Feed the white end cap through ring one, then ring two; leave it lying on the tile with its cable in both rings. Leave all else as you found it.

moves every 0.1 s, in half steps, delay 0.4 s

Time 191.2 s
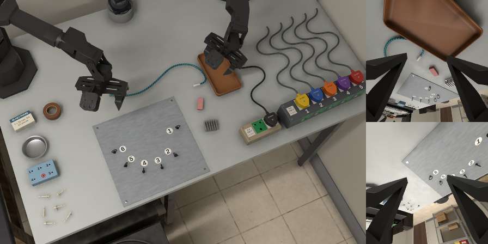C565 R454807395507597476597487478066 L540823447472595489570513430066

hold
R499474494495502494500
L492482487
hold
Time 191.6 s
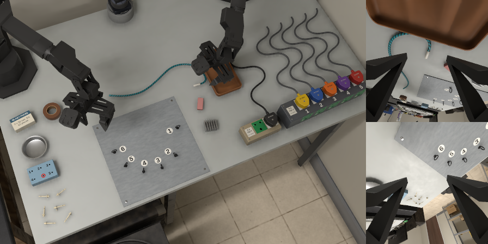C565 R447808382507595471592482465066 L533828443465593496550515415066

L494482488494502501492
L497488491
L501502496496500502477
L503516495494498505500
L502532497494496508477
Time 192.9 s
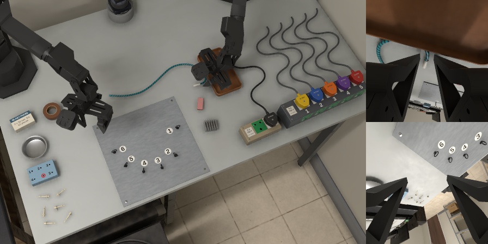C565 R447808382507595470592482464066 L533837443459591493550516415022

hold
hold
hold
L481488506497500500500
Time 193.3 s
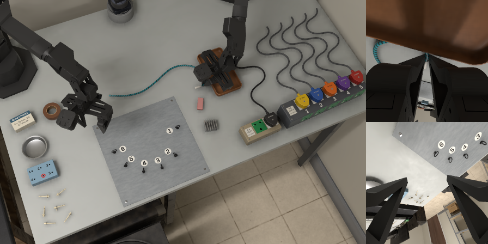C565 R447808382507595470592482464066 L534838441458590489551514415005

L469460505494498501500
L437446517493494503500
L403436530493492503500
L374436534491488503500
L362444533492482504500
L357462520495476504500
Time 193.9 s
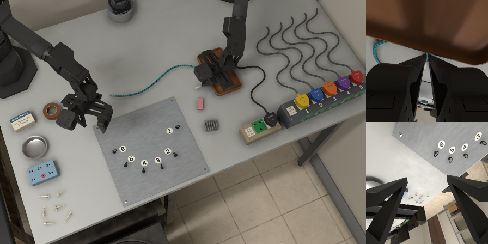C565 R447808382507595470592482464066 L533837442458590489553514417005

L358472501497468505500
L367472473499456509500
L378474444499448512500
L401476419501440513500
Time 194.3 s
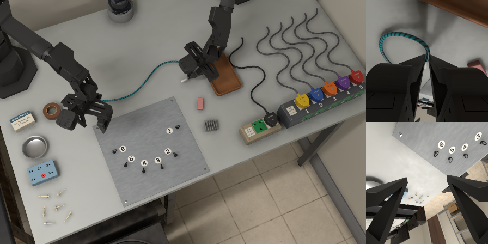C565 R447808382507595470592482464066 L515833447459590486560515422005

L421476396501436513500
L447478380501434513500
L468478371500432514500
L488476367500432514500
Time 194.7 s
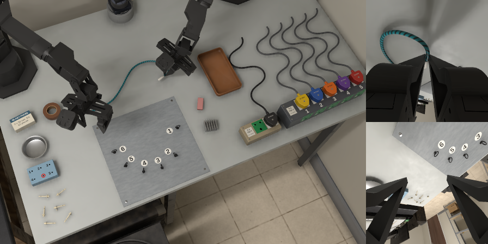C565 R447808382507595470592482464066 L496832445461589479577520440005

L504472369497432515500
L529462374495432514500
L555450387495434511500
L580428410493442510500
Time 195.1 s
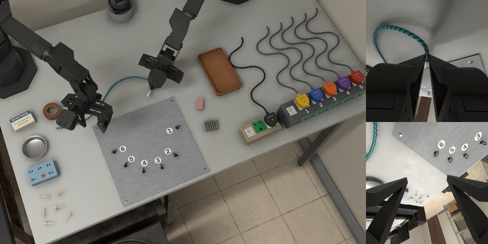C565 R447808382507595470592482464066 L487833429465588468593527474005

L594412431491450509500
L589412452491464506500
L572416467489474505500
L545414478487486505500
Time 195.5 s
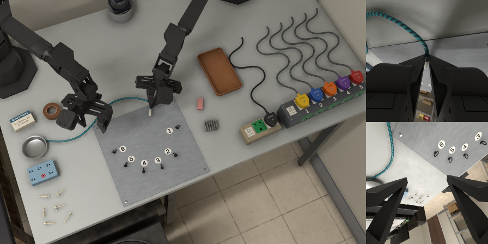C565 R447808382507595470592482464066 L491831412474587458594533510005

hold
L506434492
hold
hold
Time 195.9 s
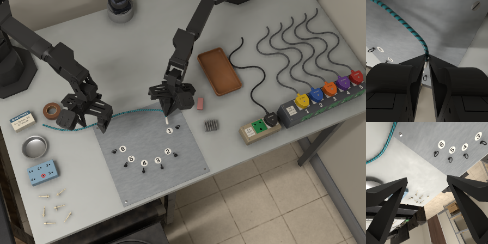C565 R447808382507595470592482464066 L504828406482587455590533528005

hold
L497446498489496505500
L494454508491494503500
L495464521489490502500
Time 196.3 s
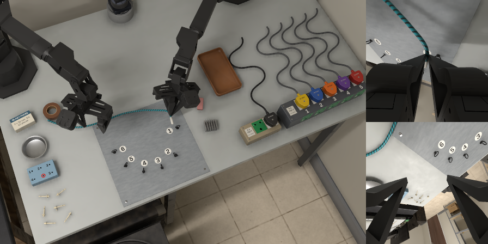C565 R447808382507595470592482464066 L505826406482587454590534529005

L494472530487486501500
L496474527487486501500
L499474516489490502500
L504482501492494501500
L507488490494496501500
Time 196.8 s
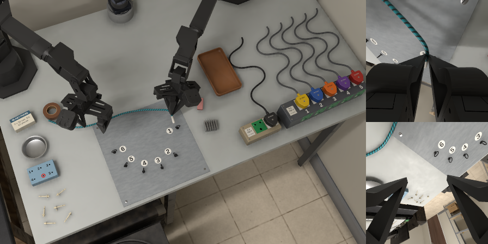C565 R447808382507595470592482464066 L506829409485587453588533534005

L506484485494498501500
hold
L505482486
hold
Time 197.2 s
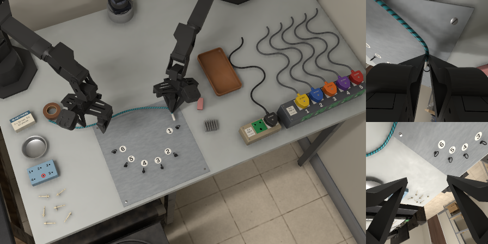C565 R447808382507595470592482464066 L506832412488587451587533538005

hold
L505474486
L506474485
L508476481
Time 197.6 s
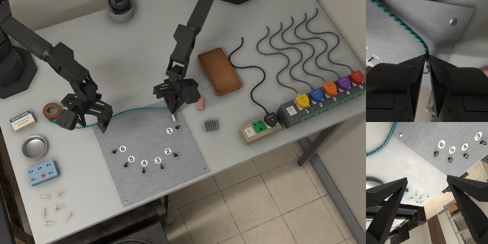C565 R447808382507595470592482464066 L507834412489587452587532538005

L512478479
L513478478
L514478476
L514476473
L512476469
L511476466493500503500
L512476462493502503500
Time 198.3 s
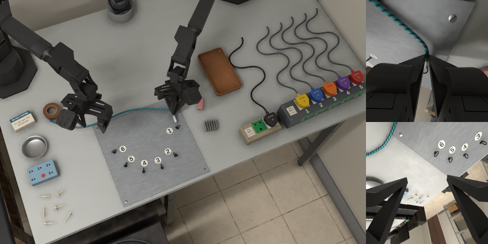C565 R447808382507595470592482464066 L508834411489587452587532538005

L514474459492504501500
L516472455492506501500
L516472460490504500500
L514472466
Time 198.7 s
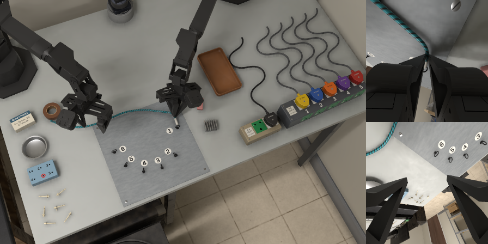C565 R447808382507595470592482464066 L509835408489587452587532537005

L508472474492502501500
hold
hold
hold
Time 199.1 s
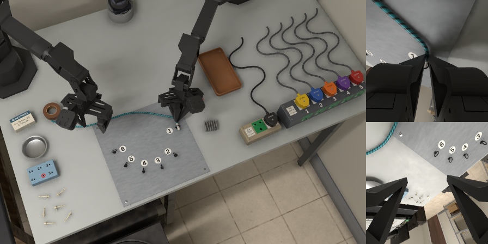C565 R447808382507595470592482464066 L511835404488586451588532535005

L505470486493498503525
hold
hold
hold
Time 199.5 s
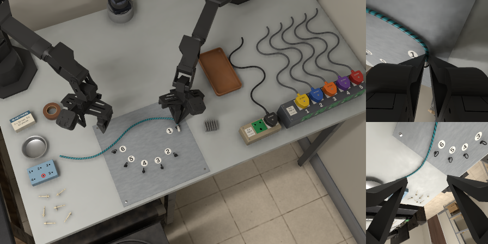C565 R447808382507595470592482464066 L511836403487586451589532533005

hold
hold
hold
R514476500495492494500 L504440488491500503500
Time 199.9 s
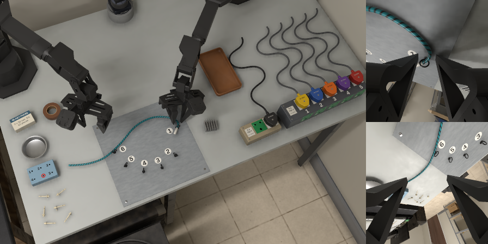C565 R447808382507595470592482464066 L511836403487586451589532533030

R528478505493480495500 L504408488488500504500
R547482516494460498500 L507384493488500504503
R567486527494442498500 L514360500491500503514
R582494533493430500500 L528356519497500500500
R587500536493424500500 L545364541506500499518
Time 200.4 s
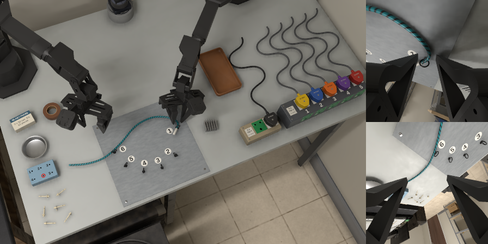C565 R447808382507595470592482465066 L511836403487586451589532534030

R590504538491422499500 L564366559512500496500
R589506540491420499500 L578370574518498495513
R592508540490420498500 L588378583518498495500
R592508540490420498500 L594390590516498494500
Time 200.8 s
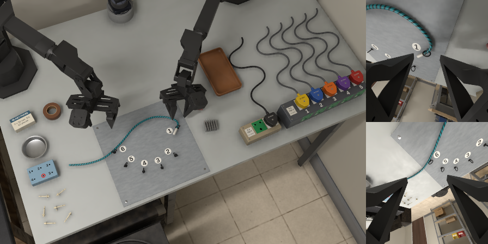C565 R455809386514595472599484495066 L513825405488587453589531534048

R593510541488420496500 L599410599515498496500
R593512541489420495500 L603428604512498496500
R592516540487420494500 L607440609512498496500
R592520540489420492500 L609446610511498495500
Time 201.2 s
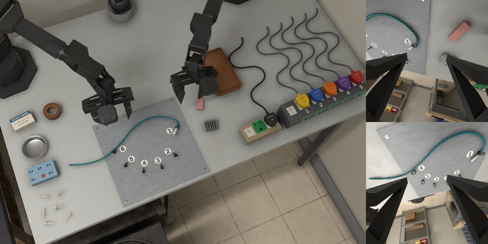C565 R467813392523595477591487538066 L524812417491593464590523537066

R591522541489422492500 L610448611511496495500
R591520541488422489500 L608452612511496495500
R590518543489424488500 L604454609511496495500
R585514539491430489500 L599458603511498495500
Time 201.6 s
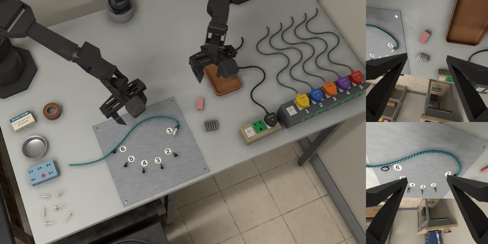C565 R479818398530594484565491575066 L540806433495597475591515540066

R569508534494444488500 L580462585508498496500
R552500524496460492500 L560466564505498496500
R533492516497476493500 L536472540
hold
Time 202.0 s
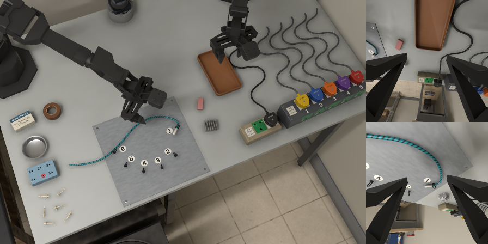C565 R491825404537593494527495596066 L556802450498599484590508542066

R517478504
hold
hold
hold
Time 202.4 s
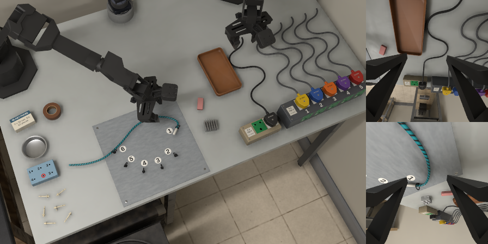C565 R497829408539592501505497600066 L565801459500599490590504543066

R506492499499494494489
R498508496498492496466
R493526495498486496500
R487538494498484496468
R490536493498486496500
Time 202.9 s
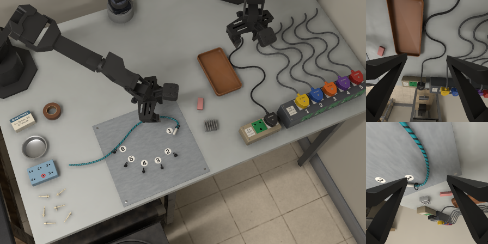C565 R497829408539592501505497600066 L565801460500600490590504543066

R495528494498490496485
R501516496
R502506497
R503498495
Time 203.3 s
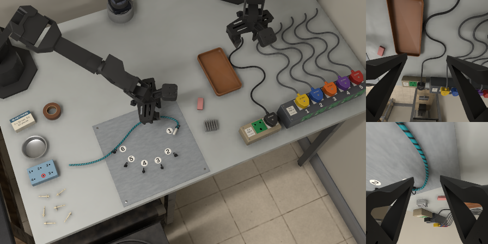C565 R496834409539592504496497600035 L565801460500600490590504543066

hold
R503498495500500497476
hold
hold
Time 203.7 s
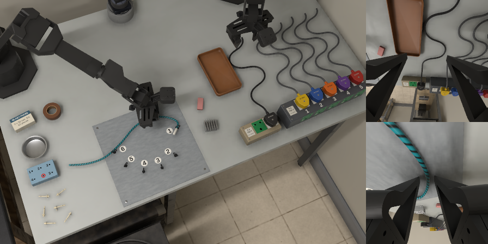C565 R495838409539592505493498600024 L565801460500600490590504543066

hold
hold
hold
hold
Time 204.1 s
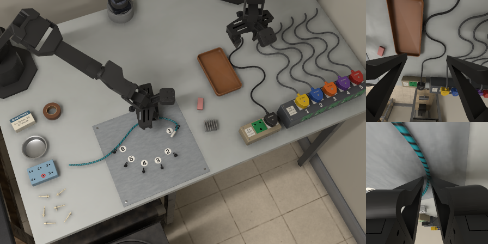C565 R495838407540592504493498600005 L565801460500600490590504543066

hold
R510486502498504496500
R518478495497512493500
R527474492497526493500
R535472488496536492500
R545472492496546492500
R549472495496550495500
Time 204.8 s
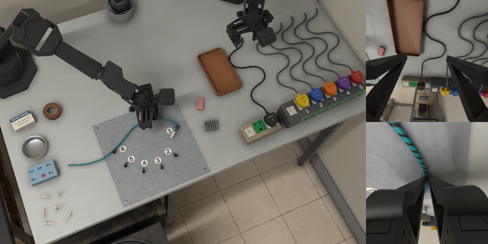C565 R495838407540592504494498600005 L565801460500600490590504543066

R551472497496554495500
R554472496496554495500
R552472492496554495500
R547472492496548495500
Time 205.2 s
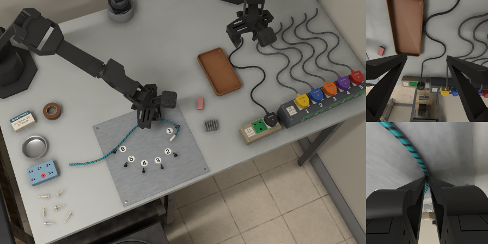C565 R498838405540592495517498599005 L565801460500600490590504543066

R538472490496538495500
R530474492495528494535
R523474494
R518474498496508495500
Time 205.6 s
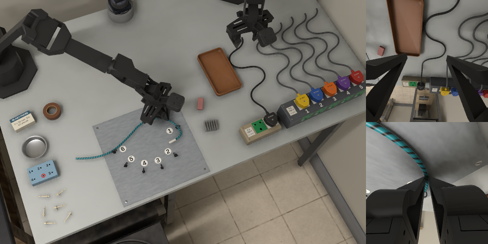C565 R505837405536592483547498588005 L565801460500600490590504543066

hold
R514474500
hold
hold
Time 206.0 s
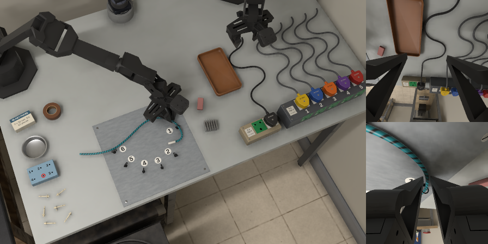C565 R507837403533591476560499580021 L565801460500600490590504543066

hold
R514472498500508490503
R512466494502518490511
R514456488506536485500
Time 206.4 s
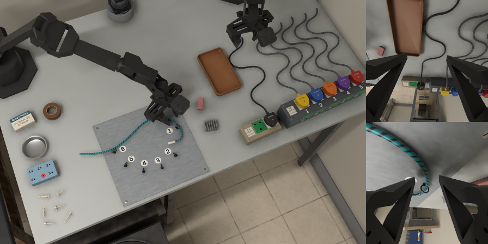C565 R507837403532592476560500580040 L565801460500600490590504543066

R514446483511550481505
R518442481512560476500
R521442480511564474500
R524448476506568470500
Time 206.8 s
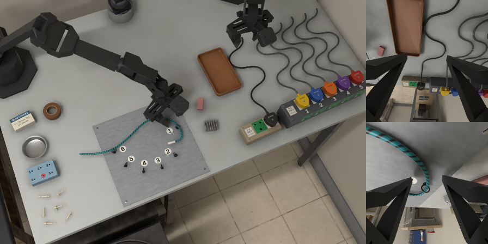C565 R507836403532592475567497574051 L566801460500600490590504543066

R527456472503568468500
R526466474500568468500
R526470474499568470500
R524472473497568469500
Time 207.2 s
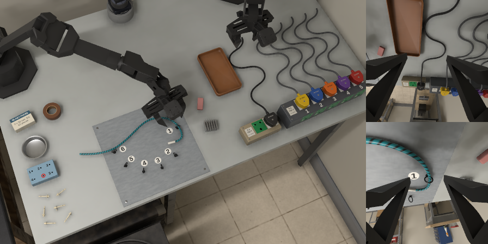C565 R509832400532590470588484545056 L566801460500600490590504543066

R522472472497568469500
R522472472497568469500
R522470472497568469500
R521470473497566469500
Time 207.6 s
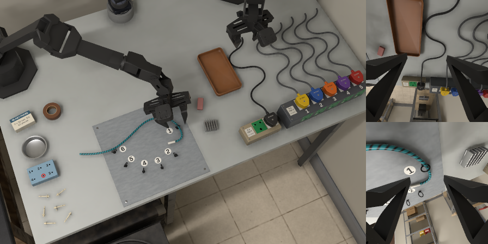C565 R511831395530586459595470507056 L566801460500600490590504543066

R520470475497564469500
R517470480497552473500
R513470485498538479500
R511472491498522486500
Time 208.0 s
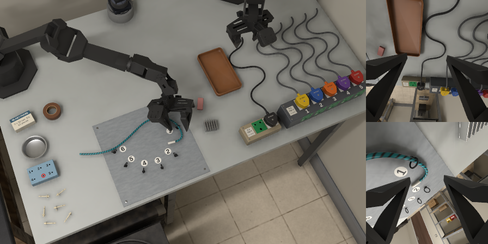C565 R512831391524582448586457471056 L566801460500600490590504543066

hold
hold
hold
hold
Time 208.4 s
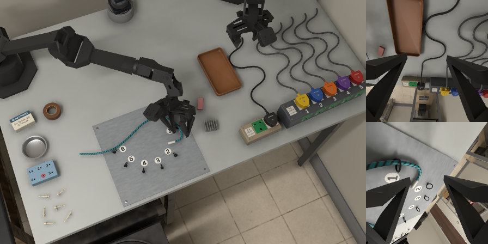C565 R513831388518580443571449452056 L566801460500600490590504543066

R506464495500498493494
R502460487505494493478
R499468480511490495500
R495476472515486496485
R495490469515488496500
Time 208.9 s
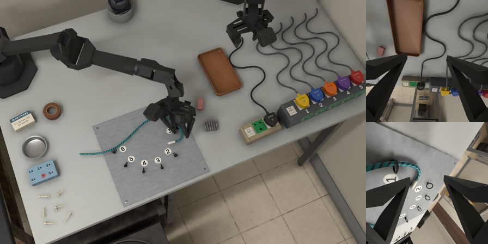C565 R513831387517580443570449450055 L566801460500600490590504543066

R497504476511492498500
R500500486
R503496495502498497474
hold
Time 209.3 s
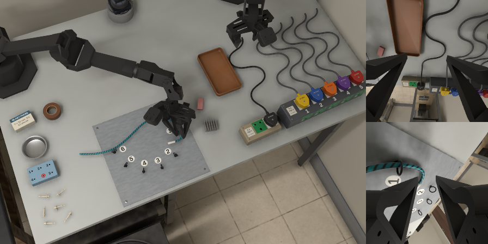C565 R512835386518584449575455451027 L566801460500600490590504543066

hold
hold
hold
hold
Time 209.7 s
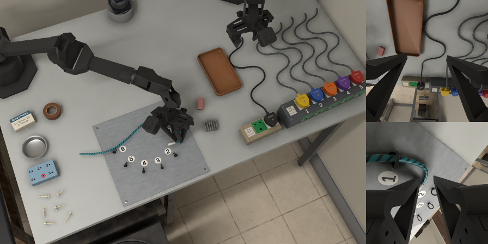C565 R512838385519586453576457451013 L566801460500600490590504543066

R501486491
hold
hold
R506462492500496493500
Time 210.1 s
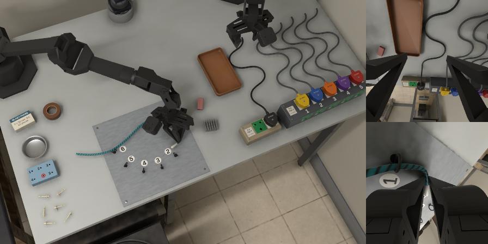C565 R512838385519587454576457451005 L566801460500600490590504543066

R511438491502490490500
R517428493508478486500
R525422493511468484500
R530418489514464480500
R527422485512466479500
R520432482510474482500
R514436480506484485500
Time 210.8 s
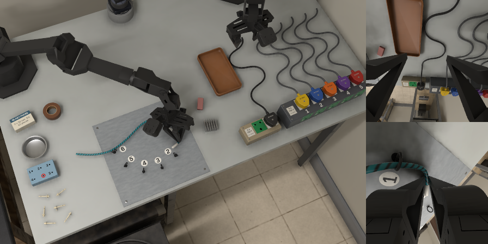C565 R513837385524588460580459457005 L566801460500600490590504543066

R507440483
R507440483
hold
hold
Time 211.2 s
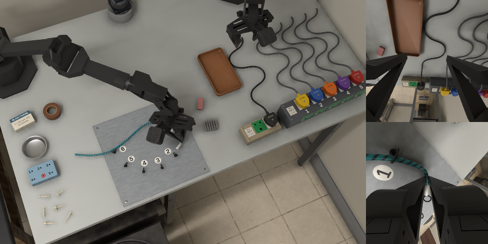C565 R515836385533590472585459467005 L566801460500600490590504543066

hold
R504438481494502488500
R503438478492504490500
R501436474
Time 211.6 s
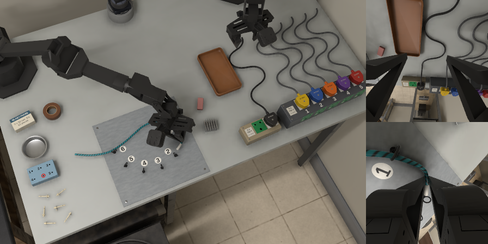C565 R515836385534590474585459468005 L566801460500600490590504543066

R501438471492504490500
R500438468495502489500
R499438463496500488500
R496438461499500487500
R494440459500504486500
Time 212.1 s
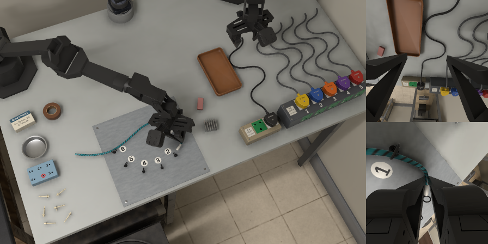C565 R515836384534590473585459468005 L566801460500600490590504543066

R495440465498514486500
R499440470493522485500
R499440473489530488500
R497444473485532490500
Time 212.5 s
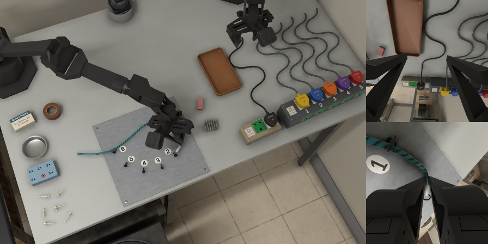C565 R514836382535590474585458468005 L566801460500600490590504543066

R499454477486528492500
R503466482487522494500
R505470486
R508472489
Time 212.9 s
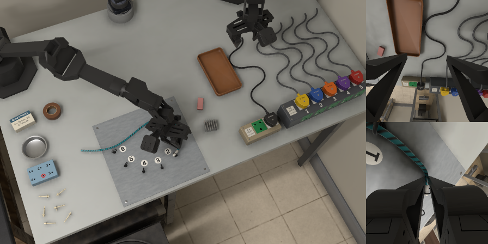C565 R512836378533589469580456458005 L566801460500600490590504543066

hold
hold
hold
hold
